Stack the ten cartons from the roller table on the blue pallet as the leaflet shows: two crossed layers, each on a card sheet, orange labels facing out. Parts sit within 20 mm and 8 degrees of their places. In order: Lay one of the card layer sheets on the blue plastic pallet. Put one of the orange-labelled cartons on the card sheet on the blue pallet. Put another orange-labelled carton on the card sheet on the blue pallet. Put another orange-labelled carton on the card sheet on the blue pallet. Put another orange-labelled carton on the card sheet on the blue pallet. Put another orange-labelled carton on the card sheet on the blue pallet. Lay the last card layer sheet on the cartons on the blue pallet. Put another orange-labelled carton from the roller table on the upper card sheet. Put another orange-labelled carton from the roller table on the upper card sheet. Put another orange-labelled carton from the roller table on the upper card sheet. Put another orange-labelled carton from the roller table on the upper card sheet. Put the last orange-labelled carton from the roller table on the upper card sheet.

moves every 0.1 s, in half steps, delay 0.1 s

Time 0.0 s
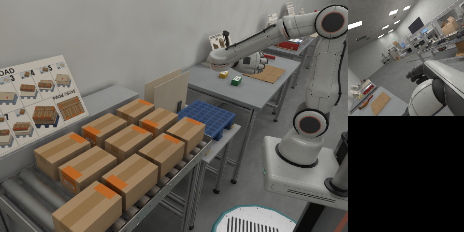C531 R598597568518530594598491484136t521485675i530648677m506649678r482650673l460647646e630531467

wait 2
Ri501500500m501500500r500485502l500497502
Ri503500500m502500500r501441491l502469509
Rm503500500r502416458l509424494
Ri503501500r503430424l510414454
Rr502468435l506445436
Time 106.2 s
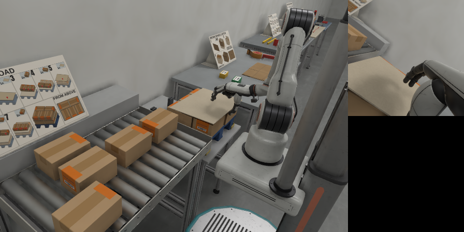C531 R581674580465591523425458552117t522491674i534630678m509629678r486558592l469556584e616540500

R484500509t499490499i500512500m500513500
Rt499502502
Rt499508503
Ri500501500
Rt499506502
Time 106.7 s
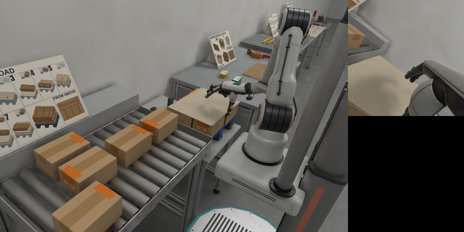C531 R579674582467591523425460552136t522485675i534644678m509645678r486557593l470555584e615540500

R500498500t499505502
hold
R500496500t499505502
R501480497
R503460495t498504501
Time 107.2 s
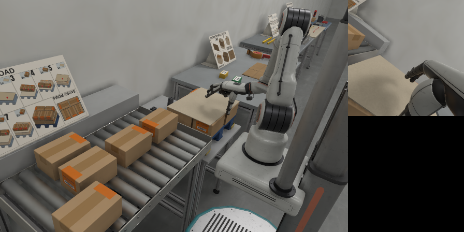C531 R579673582467591523425460552134t522489677i534645678m509645678r486557593l470555584e615539499

R497438490498500501500t499501500
R486428483496498499500t500498500
R458430474492496496500t500497499
R430440466489496497500
R413452458487496498500t500499500
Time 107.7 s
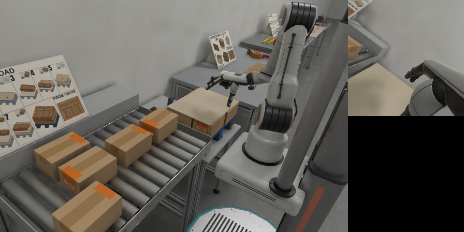C531 R573657577468593519424463553135t521489676i534645678m509645678r486557593l470555584e608532481

R411462453486496496500
R413468452486494496500
R411472451485494499500
R410478447485496499500
R411482445485496499500
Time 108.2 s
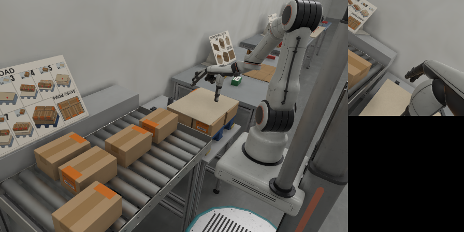C531 R549648564471596504420474554135t521488676i534645678m509645678r486557593l470555584e604530466

R412486442485496499500
R415488443483496499500
R415492443483496499500
R414496441483496499500
R415500439483496499500
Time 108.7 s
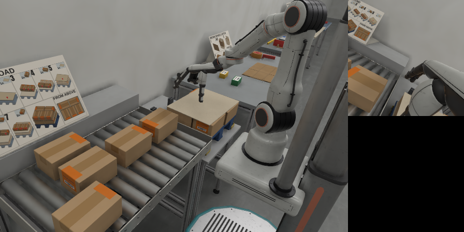C531 R525645548475596488418485555135t521488676i534645678m509645678r486557593l470555584e603530462

R417504438485498499500
R419510436485498499500
R419518438485498499500
R427530442487498498500
R440540450487500500500
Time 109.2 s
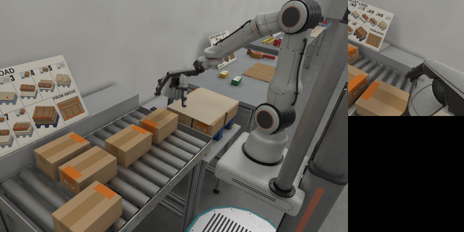C531 R503648530479594474416497555135t521488676i534645678m509645678r486557593l470555584e599530467

R460540467490500501500
R479534481
R493520492
hold
R503500501
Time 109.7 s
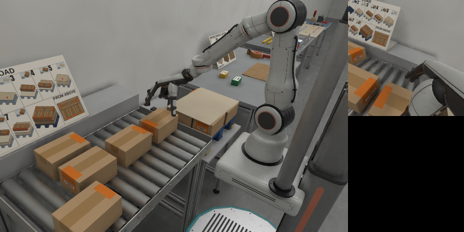C531 R495656523480593469416500555135t521488676i534645678m509645678r486557593l470555584e593531471

hold
hold
hold
hold
R503498501
hold
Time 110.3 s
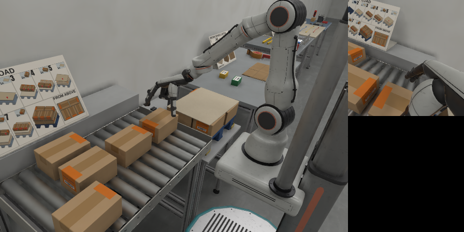C531 R495656524480593469416500555135t521488676i534645678m509645678r486557593l470555584e593531472

hold
hold
R503516501
R501534502498500501500
R501546502
R501548502
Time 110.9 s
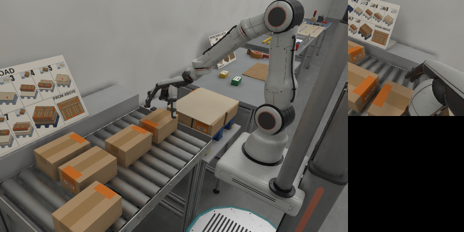C531 R495661524480593468416500555135t521488676i534645678m509645678r486557593l470555584e590532476

R503542501
R502534499
R502518499
hold
hold
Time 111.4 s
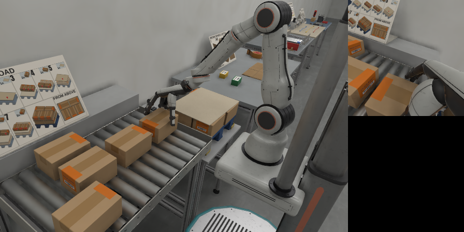C531 R495670524480593468416501555135t521488676i534645678m509645678r486557593l470555584e586534480

hold
hold
R502504499t500505501i500496500m500496500
R502510499
R502510499t500504500m500496499
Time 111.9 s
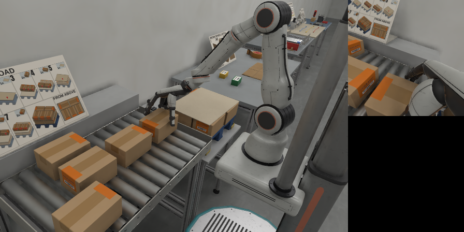C531 R496671524480593468416500555129t521491677i534641679m509642678r486557593l470555584e585535481

R500506500i500497500m500496500
Rt500497500i500496500m500495500
Rm500494500
Ri500497499m500495500
Ri500497500m500495500
